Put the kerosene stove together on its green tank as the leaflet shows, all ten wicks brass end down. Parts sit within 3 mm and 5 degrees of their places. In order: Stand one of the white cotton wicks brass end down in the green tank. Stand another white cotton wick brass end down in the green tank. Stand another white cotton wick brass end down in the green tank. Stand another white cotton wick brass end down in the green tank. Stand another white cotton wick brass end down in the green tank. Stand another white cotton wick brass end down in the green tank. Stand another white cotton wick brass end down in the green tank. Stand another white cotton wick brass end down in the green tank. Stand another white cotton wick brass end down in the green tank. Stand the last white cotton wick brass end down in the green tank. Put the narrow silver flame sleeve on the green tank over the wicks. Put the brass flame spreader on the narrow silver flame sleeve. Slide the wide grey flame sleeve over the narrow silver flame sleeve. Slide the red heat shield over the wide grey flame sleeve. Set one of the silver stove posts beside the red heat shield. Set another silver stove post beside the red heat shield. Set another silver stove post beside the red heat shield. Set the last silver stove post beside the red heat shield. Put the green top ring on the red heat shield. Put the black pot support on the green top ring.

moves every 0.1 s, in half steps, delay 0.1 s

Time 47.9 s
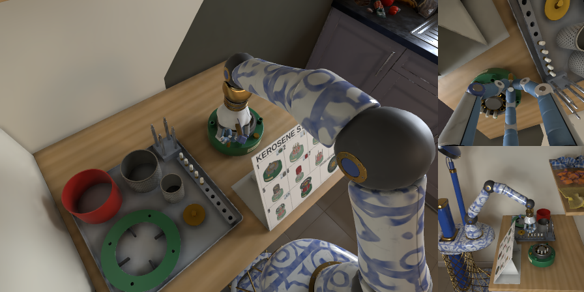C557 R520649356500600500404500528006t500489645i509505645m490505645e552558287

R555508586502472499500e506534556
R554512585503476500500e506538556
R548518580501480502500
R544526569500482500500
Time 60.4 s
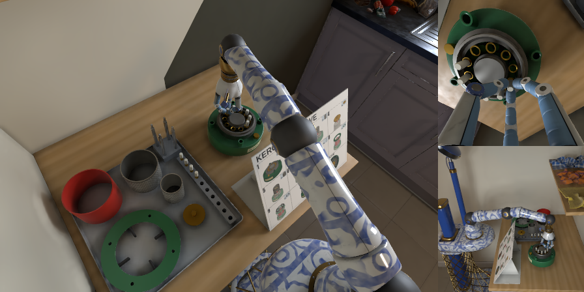C557 R517665394503600499425503566012t500486646i511506646m488507646e547604321

R498452494
R493446485500502500500t500498500i503502500m499501500
R482452461500504500500t500498500m498501500
R471462434500506500500i503502500
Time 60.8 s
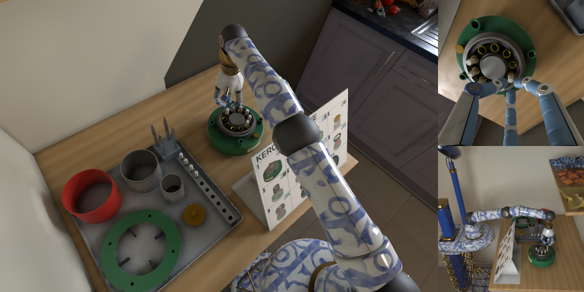C557 R516656392503600499426503567015t500484646i513508646m486508646e546596317

R463476414500506500500
R460492407500508500500t500499501e466414418
R457504404500510500500
R456512402500510500500m500500501
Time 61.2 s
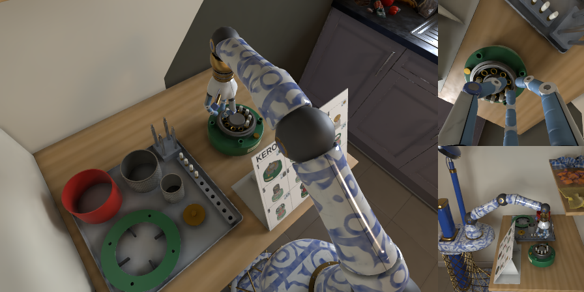C557 R508652374502600499430502571019t500482647i516509646m485509646e540576299

R457516404500510500500
R459520405500510500500
R457526407500510500500
R459534410498510501500
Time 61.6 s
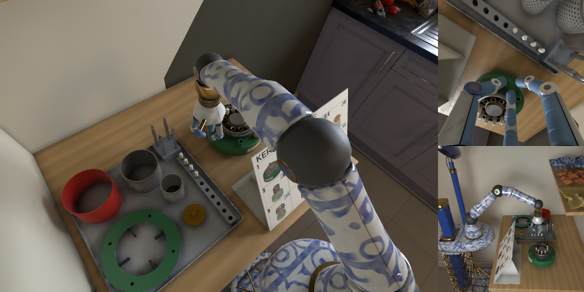C557 R499656353501600500435501576020t500482647i516509646m485509647e536567285

R465546420498508501500
R473560437500506500500
R481560459500504500500
R491550482
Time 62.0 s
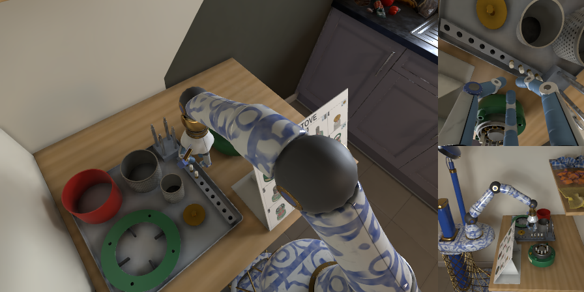C557 R492669336501600500440500580020t500482647i516509646m485509647e532567279

R499530496
R503512500
hold
hold
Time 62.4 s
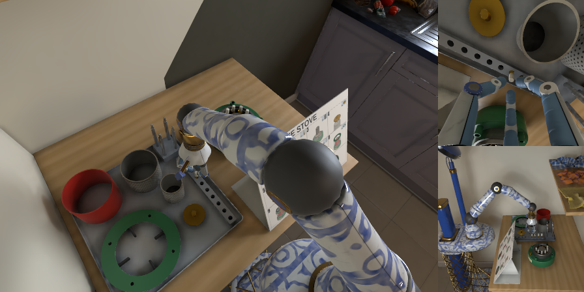C557 R492673336501600500440501580020t500482647i516509646m485509647e531568280

hold
R500516500501502502500
R498532501t500504500i499499501m503498500
R498536501t500506500i497498501m505497500
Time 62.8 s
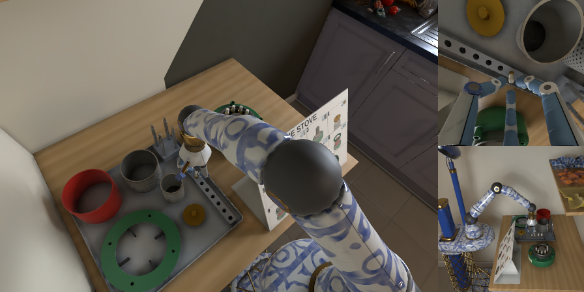C557 R491677336500600500441500580019t500483647i516509646m485508647e531569281

R500532500t500506500m505497500
R502518499i495497500
Rt500504499i495497498m504498498
R500500500t500507496i491495495m509495495
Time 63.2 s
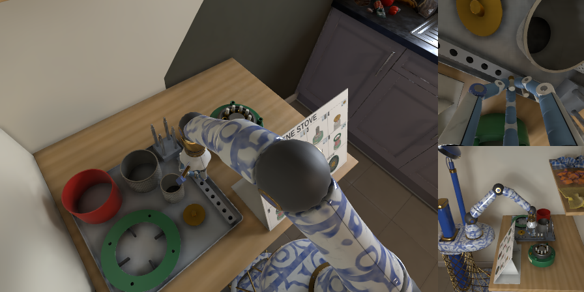C557 R491681336500600500441500580009t500488647i512507647m489506647e529571282

Rt500508496i490494494m511494494
Rt500506497i493496496m508496496
hold
R500496500m507496496
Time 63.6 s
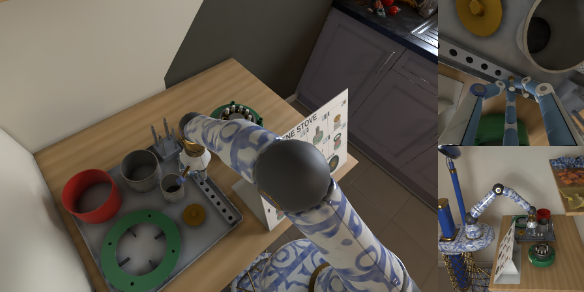C557 R491681336500600500441500580007t500490646i512507647m490505646e529571282

R500480500
R501462502t500505497
R504448505e512480486
R509440508498498501500e516478488
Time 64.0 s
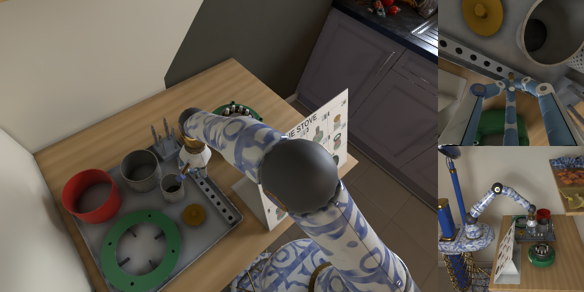C557 R492674336500600501441500580007t500490646i512507646m490505646e531568280

R525436526498494501500t500506497i492495495m508496495
R544434547500492500500t500507496i490494494m510495494
R558444561500490500500t500508496i489494494
R567456569500488500500t500509495i488494493m512494493
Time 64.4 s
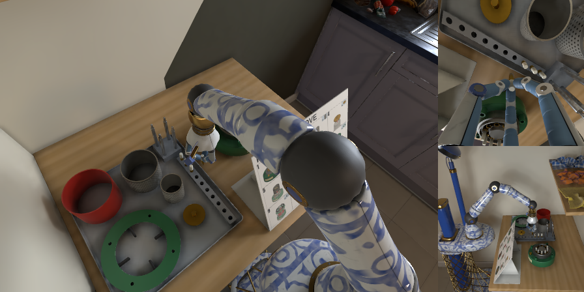C557 R500660345499600500436499577007t500490646i512506646m491505646e538564282

R572468575500488500500i487493493
R575474576500488500500m513493493
R575480576500488500500t500509496
R575482576502490499500
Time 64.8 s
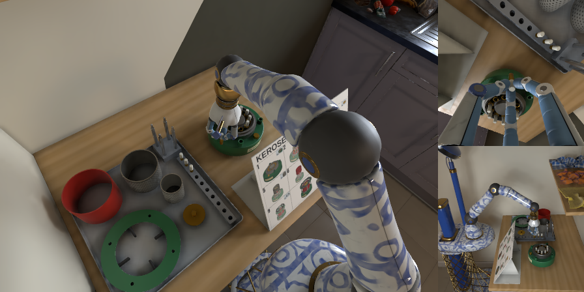C557 R516654362499600500429499571006t500490646i511506646m491505646e545565291

R571492574502492499500
R565504566500492500500
R543518545t500508496i488493494m511494494
R520528522502498499500t500506497i491495495m508496495
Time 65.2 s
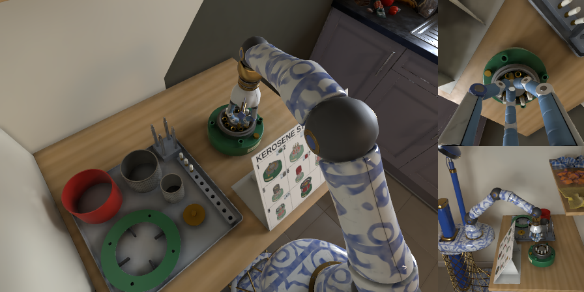C557 R529655375499600499426500567006t500490646i512506646m491505646e550570301

R505520506
hold
R502500499i492495495
hold
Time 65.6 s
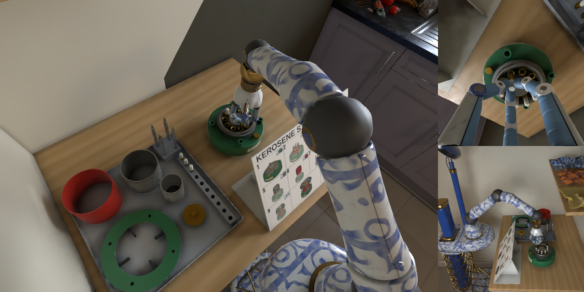C557 R530658376500600500425500567007t500490646i512506646m491505646e550571302

Ri491495495m509496495
Rt500507497i490494495m510495495
Rt500507496i489494494
hold
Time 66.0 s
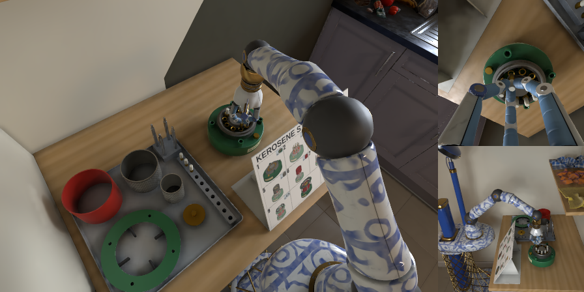C557 R530658376500600500425500567007t500490646i512506646m491505646e550571302

hold
R501504502500500503500t500507497i490494495
R501508502i489494494m510495494
R503510500
